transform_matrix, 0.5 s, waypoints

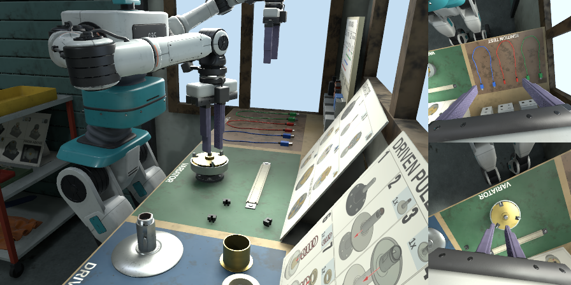R 406 -178 905, 0 0 -100, 49 87 0, 29. L 460 300 1081, 0 0 -100, 0 100 0, 128. Base. Camera 680 -951 1217, -31 89 -35, 94 33 0
right matrix: -0.869 0.494 0.003 0.406 0.494 0.869 -0.001 -0.178 -0.003 0.001 -1.000 0.905; gripper: 0.029
left matrix: -1.000 0.000 0.000 0.460 0.000 1.000 -0.001 0.300 0.000 -0.001 -1.000 1.081; gripper: 0.128
base: 0.000 0.000 0.000

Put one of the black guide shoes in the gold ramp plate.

right matrix: -0.415 0.910 0.005 0.453 0.910 0.415 -0.002 -0.246 -0.004 0.003 -1.000 0.870
left matrix: -1.000 0.000 0.000 0.460 0.000 1.000 -0.001 0.301 0.000 -0.001 -1.000 1.081
